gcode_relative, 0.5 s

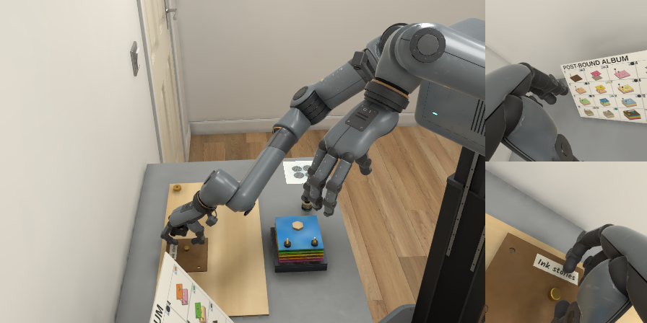R 629 -433 880, 0 1 -100, 67 -74 -1, 20, tips 17 21 108, 26 71 109, 6 44 75, -13 40 67. L 604 60 1367, 0 0 -100, -100 0 0, 96, tips 17 13 122, 29 -106 123, 6 -107 125, -18 -107 121. Base. Camera 1103 476 1858, -49 -66 -58, -79 61 -3

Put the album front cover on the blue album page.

T1 G91 G1 X-0.4 Y0.1 Z-20.1 A0.1 B0.0 C-0.5 S12.4
T1 M100 (thumb) 0.3 5.2 0.0
T1 M100 (index) -1.0 -5.1 0.0
